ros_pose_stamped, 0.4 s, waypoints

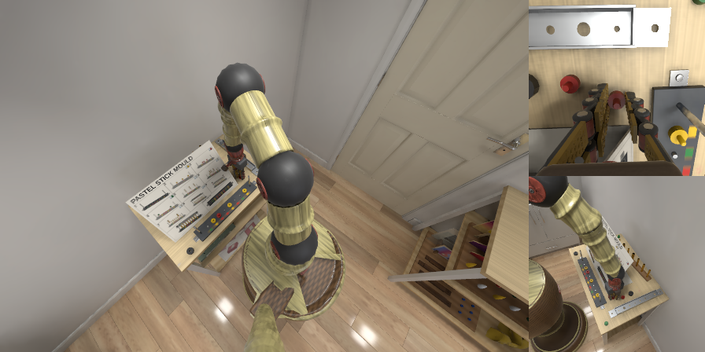R 484 -180 824, -1 0 -100, -100 -1 1, 21. Base. Camera 23 139 1754, 33 -38 -86, -75 -67 0
pose: {position: {x: 0.4845, y: -0.1805, z: 0.8243}, orientation: {x: 0.711, y: -0.704, z: -0.003, w: 0.002}}
gripper: {position: 0.0208}
base: {forward: 0.0000, left: 0.0000, turn_left: 0.000}

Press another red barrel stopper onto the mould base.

pose: {position: {x: 0.4843, y: -0.1804, z: 0.8489}, orientation: {x: 0.711, y: -0.704, z: -0.002, w: 0.001}}
gripper: {position: 0.0000}
base: {forward: 0.0000, left: -0.0003, turn_left: 0.000}
